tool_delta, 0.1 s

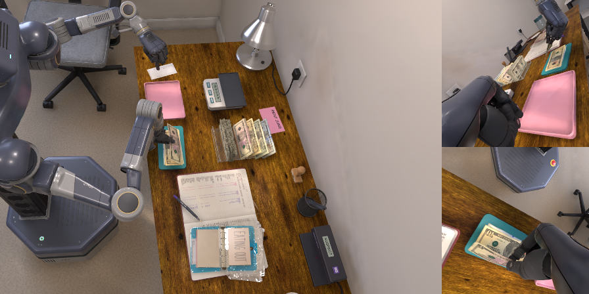R -11 1232 674, 72 69 11, -70 71 9, 0, tips 15 41 126, 17 53 126, 7 43 70, -10 41 62, -22 40 56. L -83 1221 1009, 29 91 -31, -63 42 65, 0, tips 21 -44 80, 17 -48 125, 6 -43 75, -10 -41 66, -22 -39 60. Base. Camera 1317, 13 87 47, 99 -14 0

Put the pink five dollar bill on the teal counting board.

R494518514501500500501t500507498i501493498m500500500r500500500l500500500 L500500500t501500500i500500500m500500500r500500501l500500500 B500500500
